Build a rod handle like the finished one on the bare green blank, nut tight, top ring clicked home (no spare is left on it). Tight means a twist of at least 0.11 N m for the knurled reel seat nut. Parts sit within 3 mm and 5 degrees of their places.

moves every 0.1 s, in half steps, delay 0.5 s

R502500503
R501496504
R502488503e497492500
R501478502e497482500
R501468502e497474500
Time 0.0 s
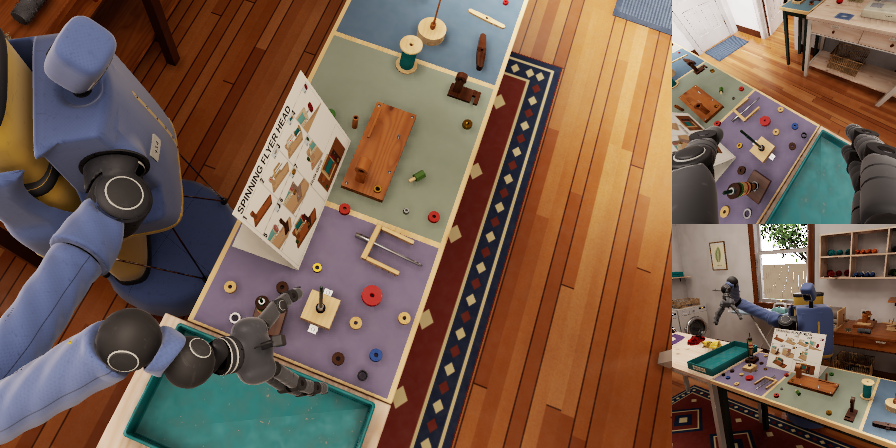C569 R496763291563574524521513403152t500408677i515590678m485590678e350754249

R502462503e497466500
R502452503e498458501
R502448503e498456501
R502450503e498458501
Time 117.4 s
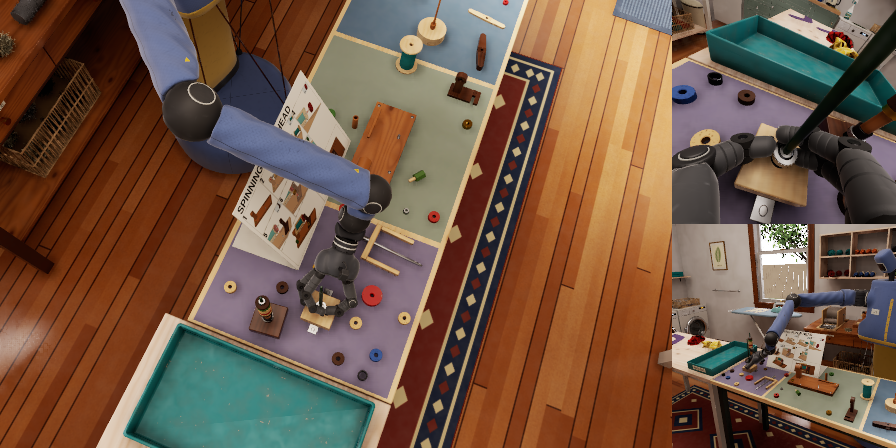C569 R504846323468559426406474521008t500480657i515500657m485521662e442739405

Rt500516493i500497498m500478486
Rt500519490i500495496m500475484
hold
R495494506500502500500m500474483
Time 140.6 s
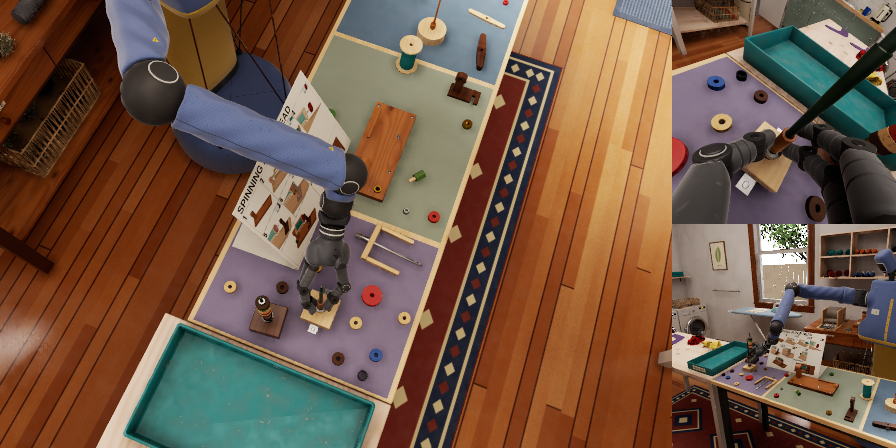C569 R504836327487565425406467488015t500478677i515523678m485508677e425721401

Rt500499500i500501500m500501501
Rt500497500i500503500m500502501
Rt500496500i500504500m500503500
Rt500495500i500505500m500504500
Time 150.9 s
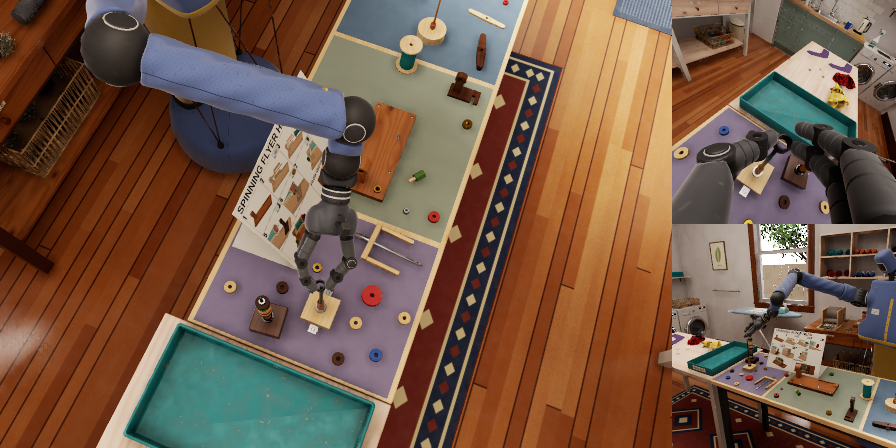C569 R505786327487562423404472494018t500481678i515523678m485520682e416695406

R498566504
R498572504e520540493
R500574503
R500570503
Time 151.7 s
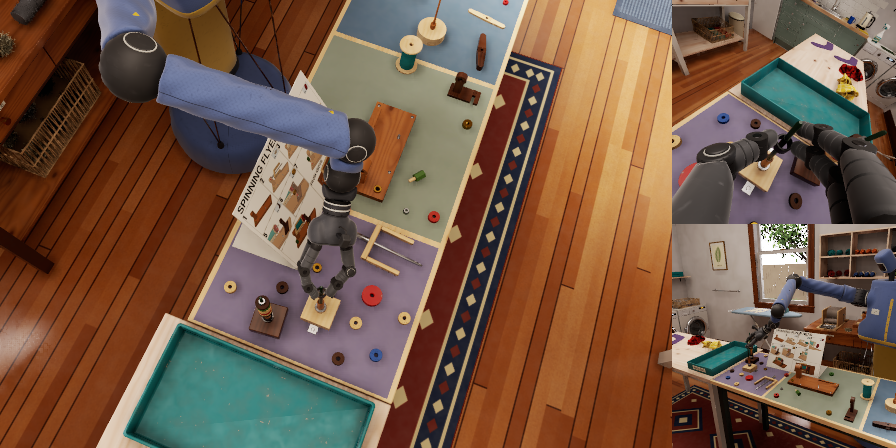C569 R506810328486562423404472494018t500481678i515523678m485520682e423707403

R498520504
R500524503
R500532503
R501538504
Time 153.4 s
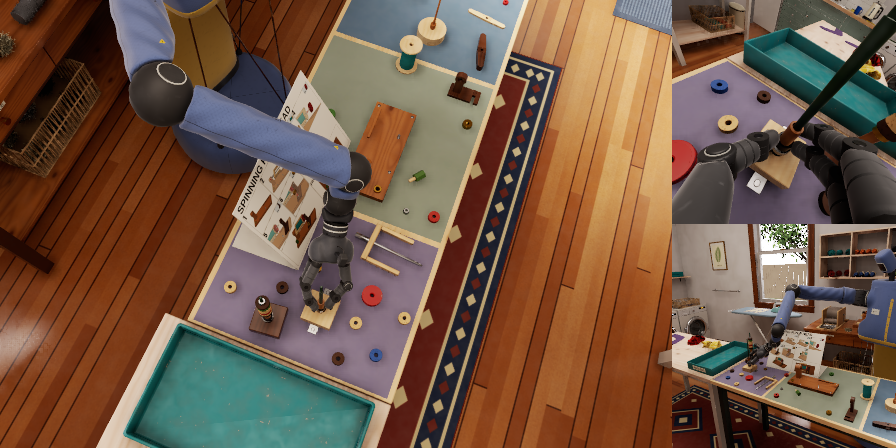C569 R506838329487562423404472494017t500482678i515524678m485520682e428722402

Rt500488500i500511500m500512498
Rt500489499i500509500m500510497
Ri500504500m500505497
Ri500498500
R499496506i500495500m500499499
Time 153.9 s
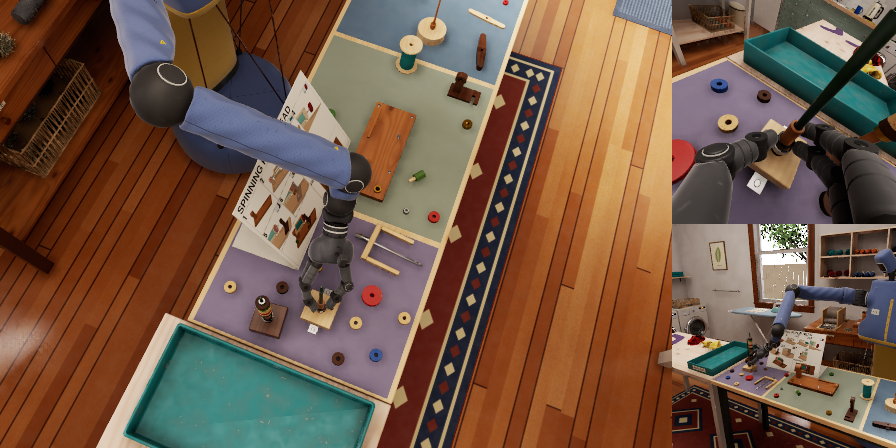C569 R506838328487562423404472494023t500480677i515527678m485523682e428722401

R493494515
R491490529i500497500
R502486543e514492505
R516484553
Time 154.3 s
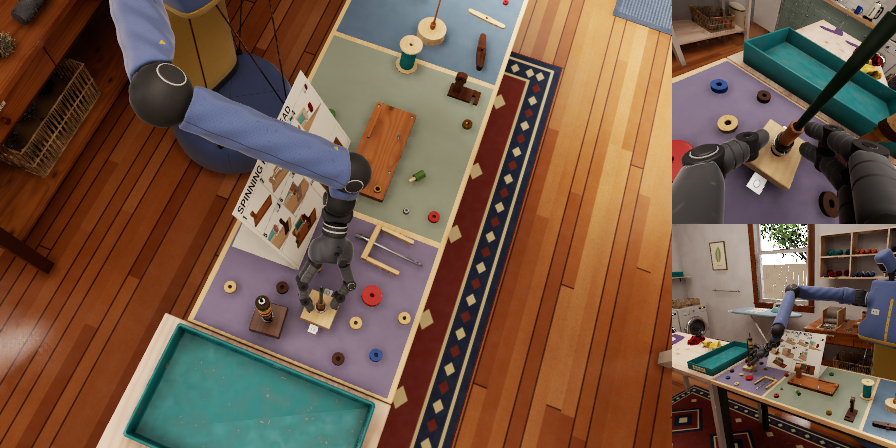C569 R506838328487562423404472494043t500468677i515536678m485532679e428722401

R518486549
R512490533
R506494518
hold
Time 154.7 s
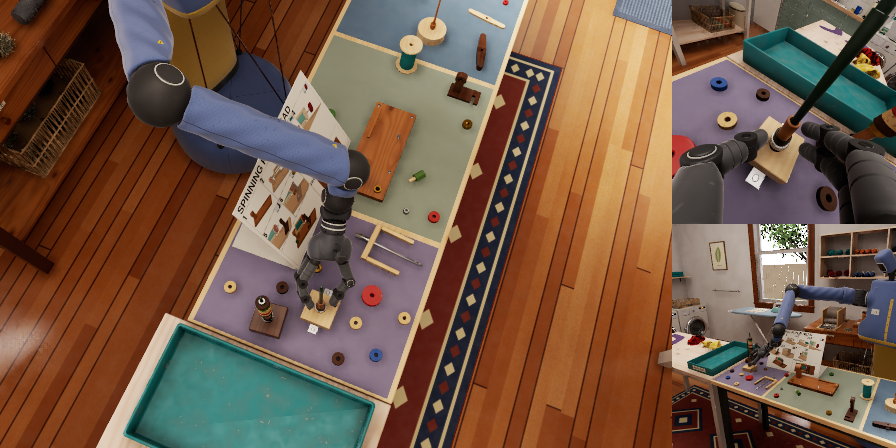C569 R505837332487562423404472494040t500468677i515531678m485531678e428720402

R500496503
hold
hold
hold
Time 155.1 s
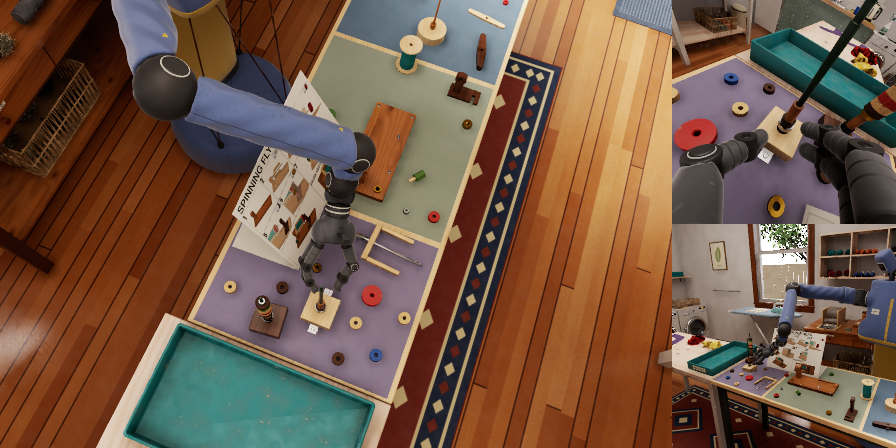C569 R508835341487562423404472494040t500468677i515531678m485531678e431719403

Rt500497501i500503501m500503501
Rt500483505i500517504m500517504
Rt500466506i500537505m500538505
Rt500453501i500550500m500545501
Rt500460496i500538497m500541496
Ri500525495m500525495
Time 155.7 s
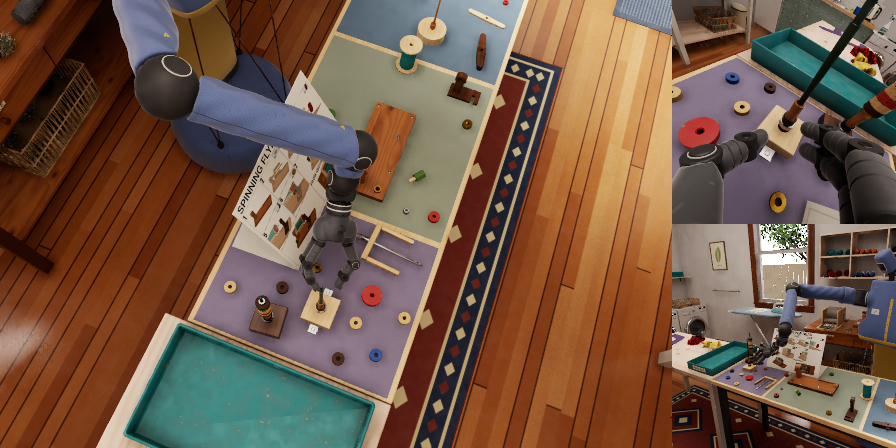C569 R508835341487562423404472494044t500466677i515532679m485533679e431719403

Rt500488496
Rt500494498i500505498
hold
R501488504t500507499i500492499m500492499
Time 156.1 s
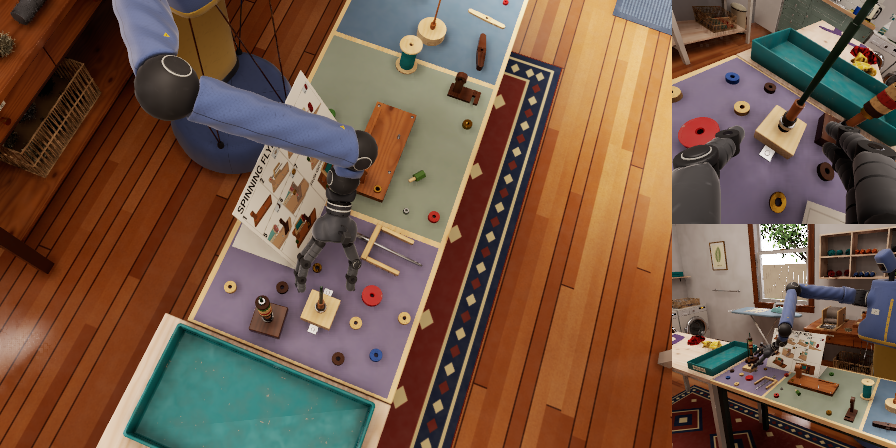C569 R508835341487562423404472494136t500420681i515579682m485578682e431719403

R503474508t500512500i500489500m500489500
R508456514t500511499i500490499m500490499
R510436520t500509499i500490499m500490499
R509422523t500507500i500489500m500490500e502450513
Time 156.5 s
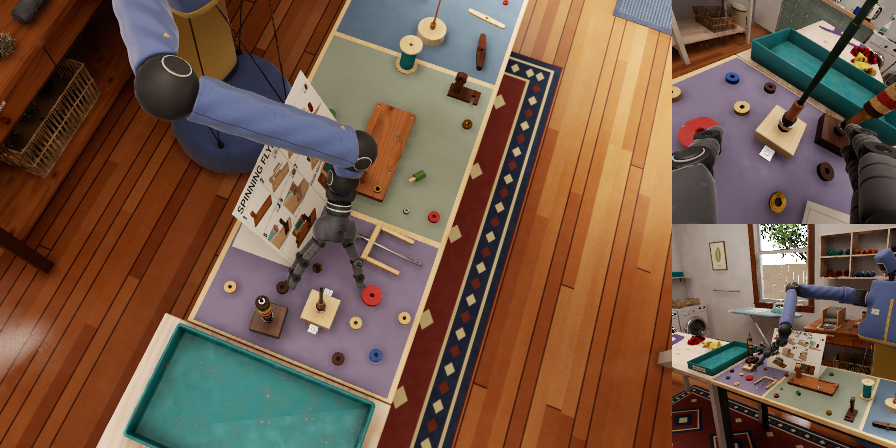C569 R508835341487562423404472494152t500408677i515590679m485590679e431719403

R501418522503500500500t500506500i500488500m500489500e501430519
R495428516511496502500t500506500i500488500m500488500e474440509
R490452510523492501500t500507500i500489500m500489500
R487470502533488501500t500507500i500488500m500488500
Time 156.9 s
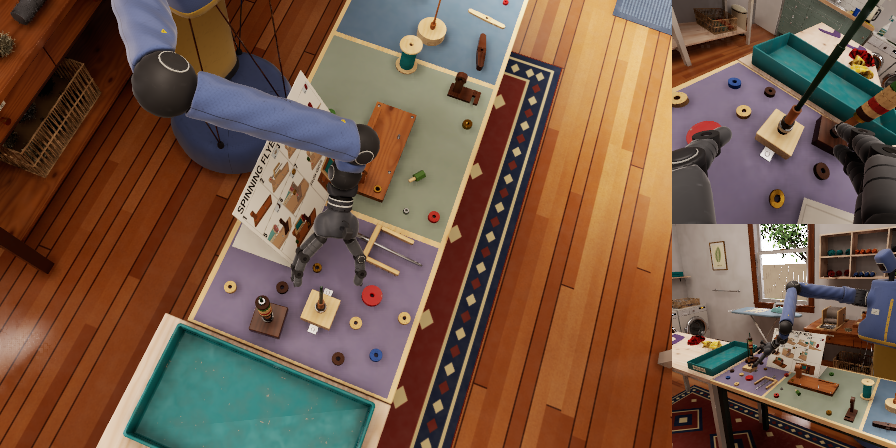C569 R509827343487562423404472494132t500422677i515576678m485576678e430714404

R486474501536486501500t500508500i500488500m500488500
R486472501534486500500t500509500i500488500m500488500
R485472503533488501500t500509500i500488494m500488495
R484474502533488501500t500509500i500488488m500488489
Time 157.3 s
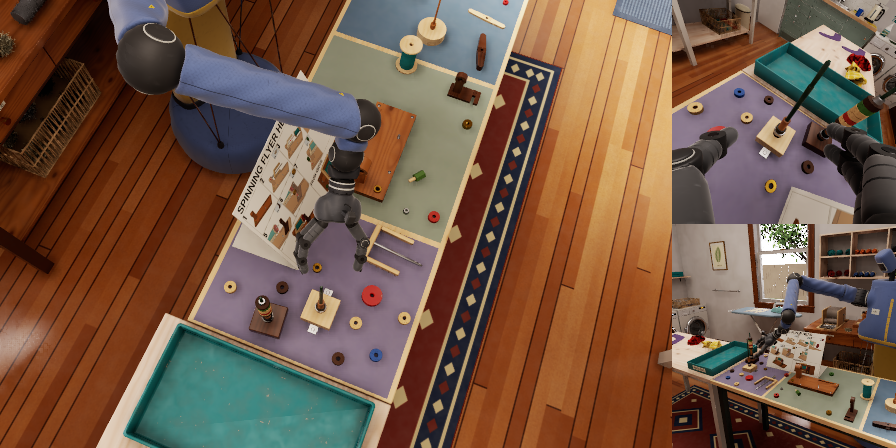C569 R509813346489568428405472488109t500430677i515562678m485562678e424701405

R483476500534486500500t500509500i500487483m500487483
R482480498534486500500t500509499i500489488m500489487
R480482500534488500500t500511492i500490494m500490493
R484486502534488500500t500512487i500492498m500492498
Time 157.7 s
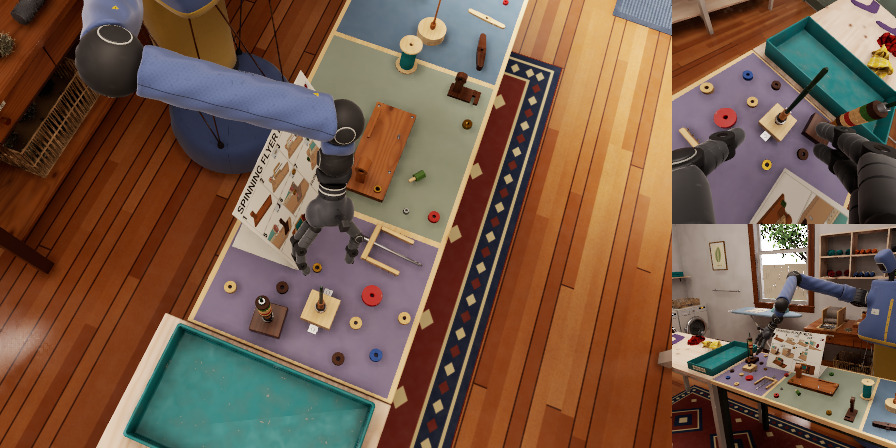C569 R506808347495586449407477470080t500442677i515544675m485544675e410699402

R487490502533486501500t500512484
R488500504530488501500t500511489
R489514505524490500500t500509495i500499500e515516497
R491538509517494500500t500507499
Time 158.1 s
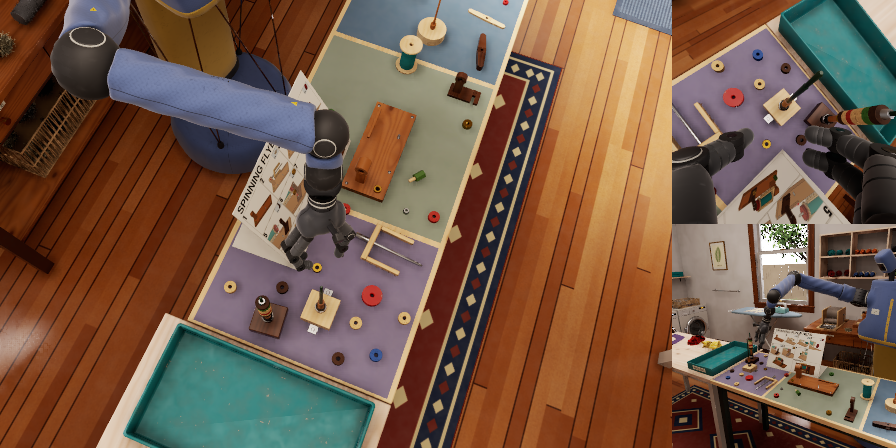C569 R502805346499596472411486456052t500455672i515529661m485530660e402700401

R501566514510496500500t500496504m500499500
R507588517506498501500t500497501i500498499m500497499
R510596517503498500500t500503499i500500501m500499500
R508598519503498500500i500501500m500501500
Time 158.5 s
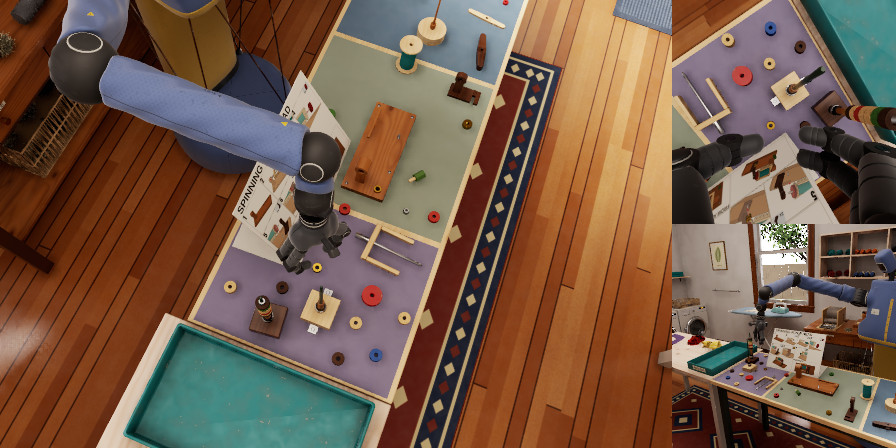C569 R499807347500600492415496447034t500469659i515526660m485526660e402702400

R508598519503498498500i500501500
R509592516503500498500m500501500
R506582515502500499500
R507562513502498499500
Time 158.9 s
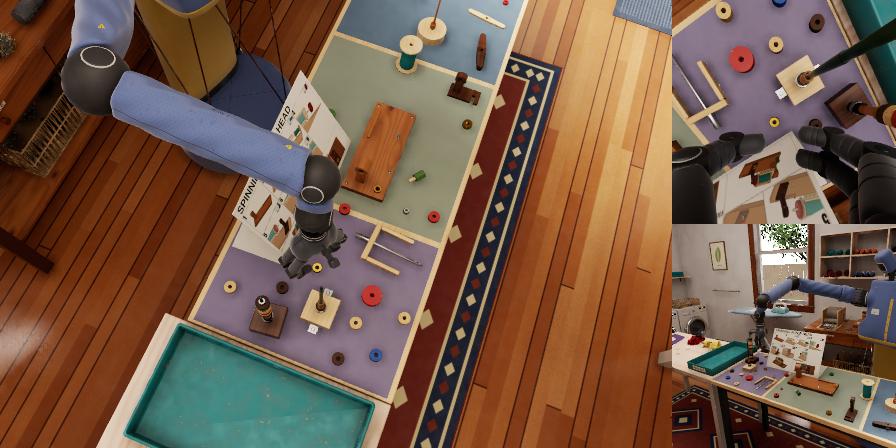C569 R501827350499600497416498445033t500470660i515525660m485524660e405711398

R503540508
R500520503
R498506504
hold
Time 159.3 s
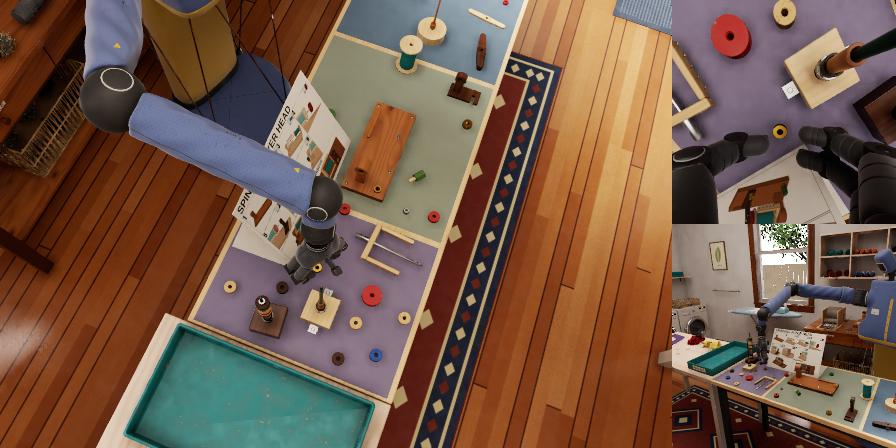C569 R502845353499600499417499445031t500472659i515526660m485526660e408722396

hold
hold
hold
hold
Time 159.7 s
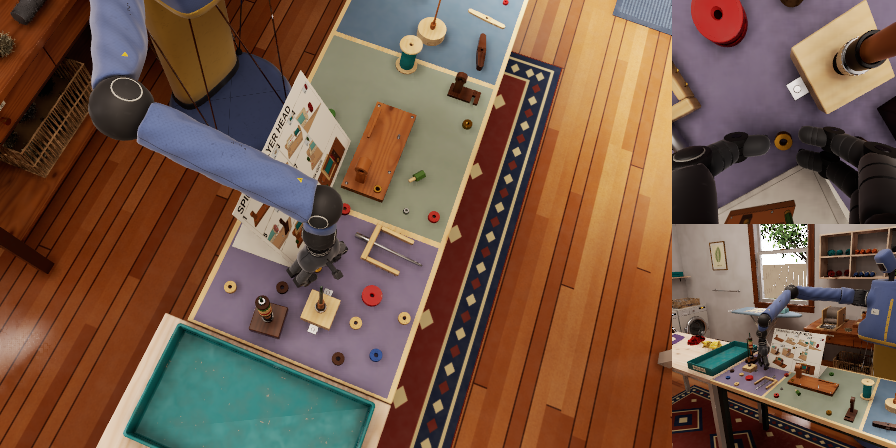C569 R503852354500600500417500444031t500472659i515526660m485526660e409726396

hold
R500496500
hold
R498496501
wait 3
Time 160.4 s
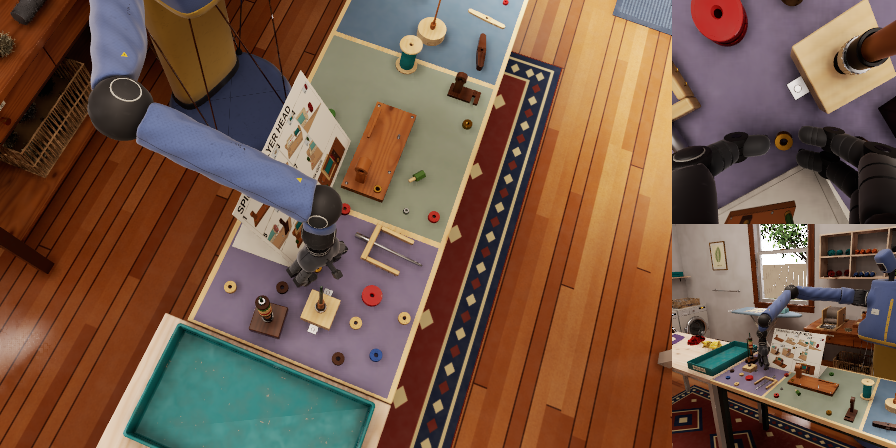C569 R503851354500600500417500444031t500472659i515526660m485526660e409726396

R501500504
R499506506
R499508506
R498508504
R498506504
R498506504
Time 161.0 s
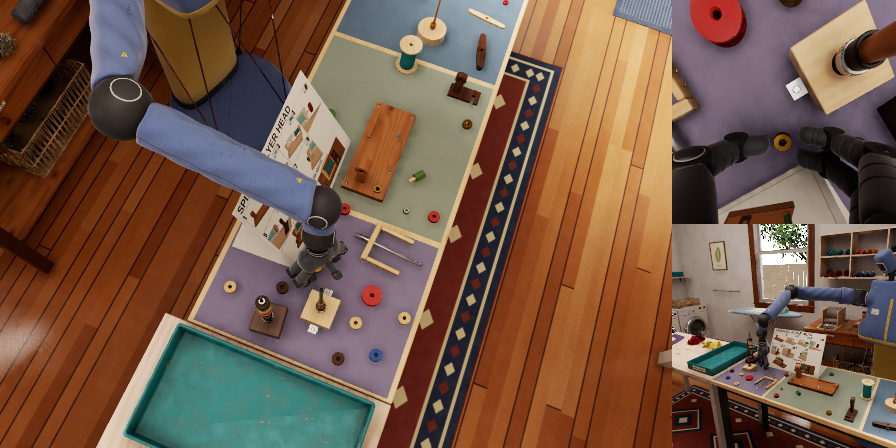C569 R503852354500600500417500444031t500472659i515526660m485526660e409726396

R499506506
R500508503
R500508503
R500508503
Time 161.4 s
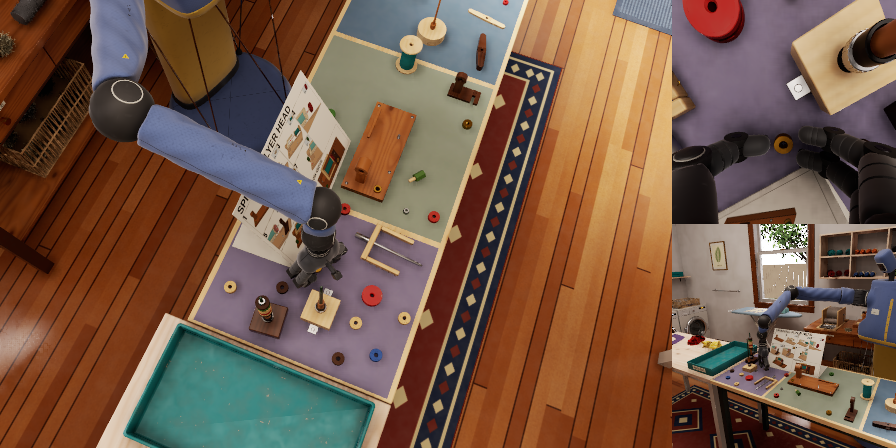C569 R502854354500600500417500444031t500472659i515526660m485526660e409727396

R500496503
hold
hold
hold
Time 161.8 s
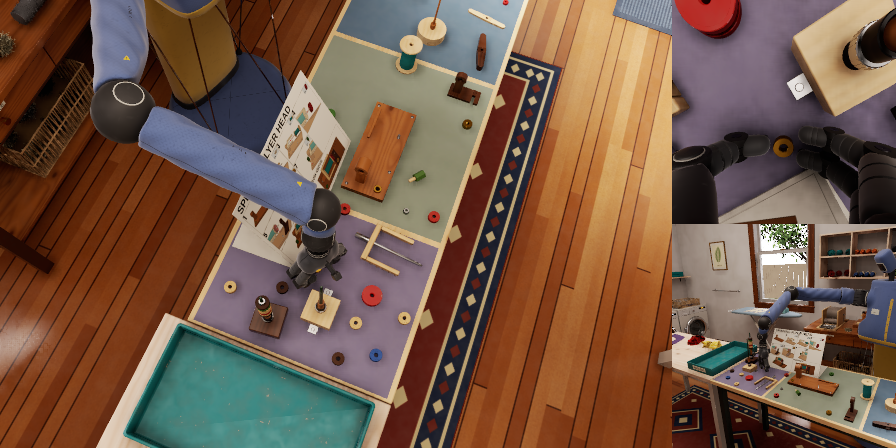C569 R502857354500600500417500444030t500473658i515526660m485526660e409728396

hold
hold
Rt500501500
Rt500505500i500496500m500495500
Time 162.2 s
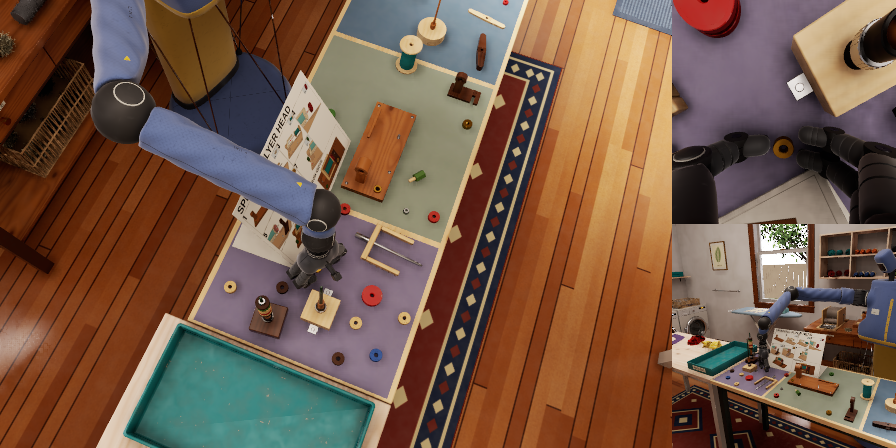C569 R502856354500600500417500444030t500473659i515526660m485526660e409728396

hold
Rt500504500i500496500
Rt500503500i500496500m500495500
Ri500496500
Rt500499500i500496500m500500501
Rt500500499i500501500m500500499
R500498503t500502498i500500499m500498498
hold
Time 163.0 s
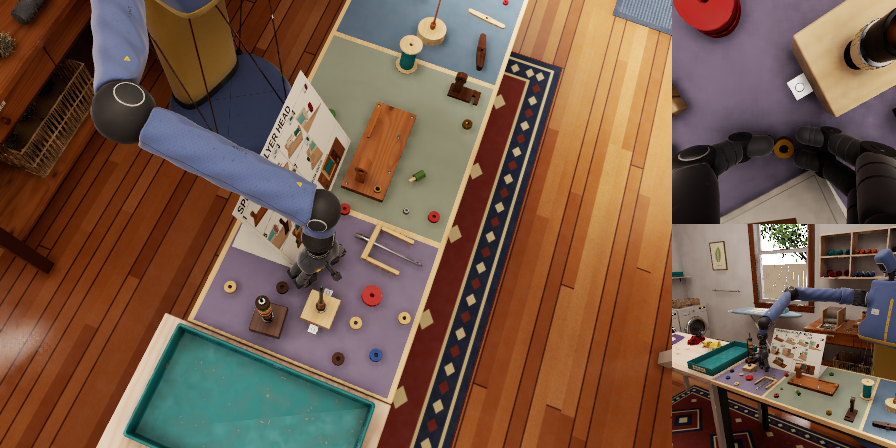C569 R502856354500600500417500444020t500478659i515521660m485521660e409728396

R500498503t500503499i500498499m500497499
R500498503i500498500
hold
R500500503
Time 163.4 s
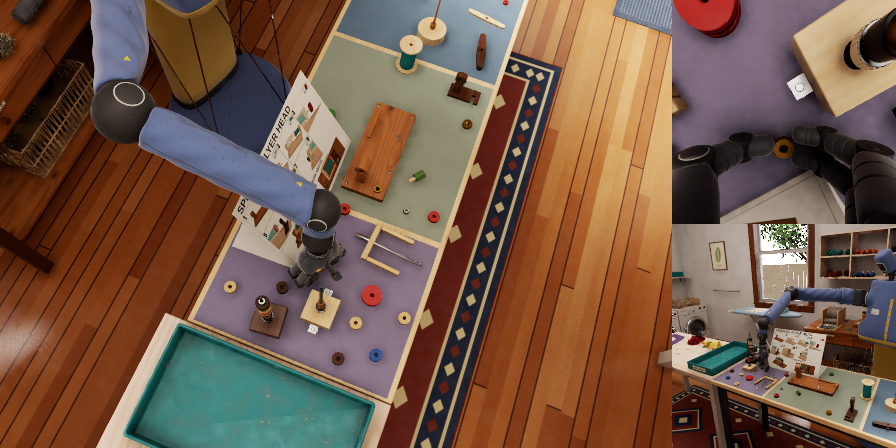C569 R502856354500600500417500444019t500478658i515519660m485520660e409728396

Rm500496499
R500498503m500496500
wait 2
R500484503
R500468503
R501446502500502500500
